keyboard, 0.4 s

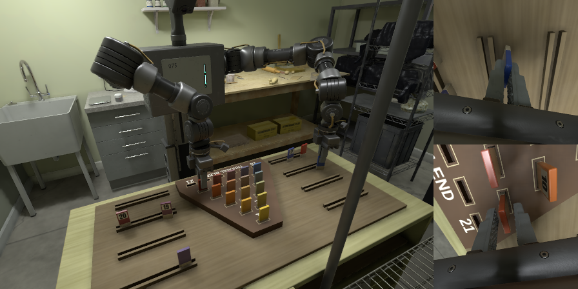R -70 496 662, -1 100 0, 40 0 -91, 23. L 415 504 808, 0 100 0, 12 0 -99, 7. Base. Camera 571, -2 46 89, 100 4 0

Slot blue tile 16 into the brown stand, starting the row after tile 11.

R> a1 r38 s8 L> a16 r33 w1 e9 x1
